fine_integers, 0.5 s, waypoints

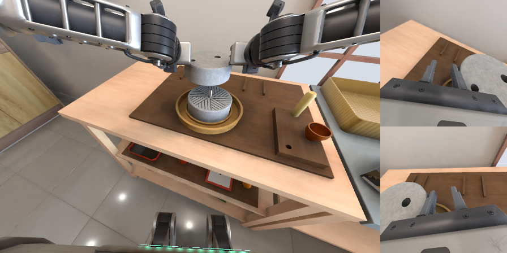R 570 -148 167, 87 -1 -50, -1 -100 0, 36. L 568 70 167, 87 -1 -50, -1 -100 0, 36. Base. Camera 120 3 340, 66 3 -75, 4 -100 0
57020,-14787,16715,27163,-139,15695,3634,56801,6965,16706,27198,-155,15679,3582,0,0,0

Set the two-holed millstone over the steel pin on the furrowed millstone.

50700,-14560,16232,27337,325,16034,4054,50576,3790,16228,26839,-281,15730,4000,0,-5,0
